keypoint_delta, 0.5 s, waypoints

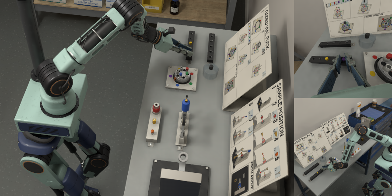R 217 1492 1524, 81 57 13, 16 0 -99, 17. Base. Camera 1536, 1 77 64, 100 -2 0

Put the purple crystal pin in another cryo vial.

R500500500503501484497501517 B500500500
